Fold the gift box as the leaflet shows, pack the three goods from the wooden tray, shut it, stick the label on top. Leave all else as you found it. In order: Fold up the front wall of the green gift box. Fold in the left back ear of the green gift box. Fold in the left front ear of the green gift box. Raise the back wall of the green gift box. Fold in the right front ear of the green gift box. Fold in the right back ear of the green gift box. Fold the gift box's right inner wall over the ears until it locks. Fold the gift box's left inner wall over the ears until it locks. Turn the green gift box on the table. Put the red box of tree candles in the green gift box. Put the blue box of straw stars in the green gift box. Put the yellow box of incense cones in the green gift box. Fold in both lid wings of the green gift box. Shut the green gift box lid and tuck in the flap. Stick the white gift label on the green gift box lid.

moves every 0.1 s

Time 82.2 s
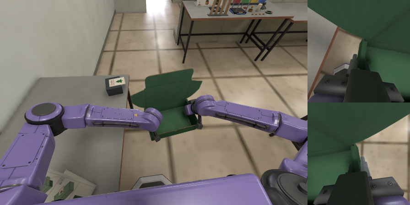C555 R551656345488589544597500525013e624585276 L493657329488589544597500525013e419586294 E493554

B501500503
B504500513
B510500527
R498500501 B515501540
B520501552
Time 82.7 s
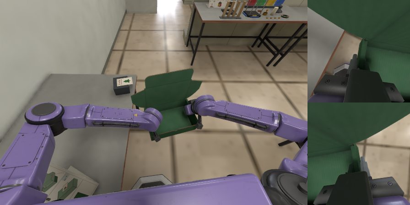C554 R551656346488589544597500526013e625585273 L493657329488589544597500525013e420586295 E493554

L497501502 B524501561
B527502569
R498499500 B528502575
B529502576
B529502574
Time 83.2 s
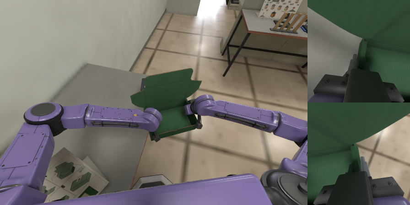C555 R550656346488589544597500526013e626585271 L493657329488589544597500526013e421586294 E493554

B528502572
B526502566
B523501558
R501499498 B518501547
B513501536
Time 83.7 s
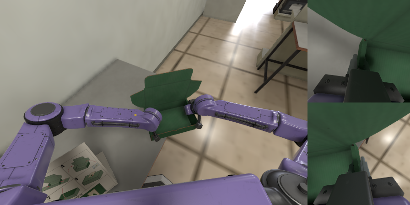C555 R551656345488589544597500526013e625585273 L493657329489589544597500525013e420586293 E493554

L502499498 B508501523
R502499498 B504500509
L502499499
hold
hold
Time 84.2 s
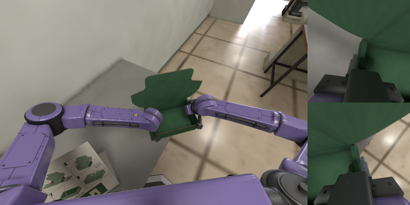C554 R551656346488589544597500525013e624585276 L493657329488589544597500525013e419586294 E493554

hold
hold
Le501493502
Le503486504
Le506478506
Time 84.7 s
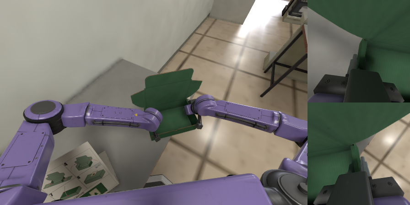C555 R551656346488589544597500525013e624585276 L493657329488589544597500525013e419584294 E493554

hold
Le504488503
hold
hold
hold
